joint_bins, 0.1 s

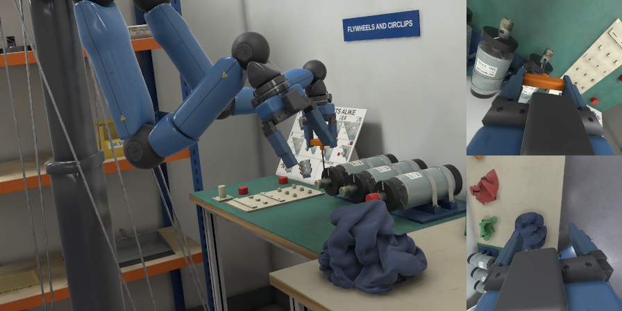R joints 12 6 125 0 -105 33, 506 -306 330, 43 -9 -90, -65 -72 -24, 94. L joints 30 20 86 1 -105 -150, 494 447 205, 2 -1 -100, -86 52 -2, 75. Torso joints 823. Camera 595 -1547 562, -19 97 -18, 98 17 -11

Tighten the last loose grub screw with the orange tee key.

128 128 128 128 128 128 255 128 128 128 128 128 128 177 128
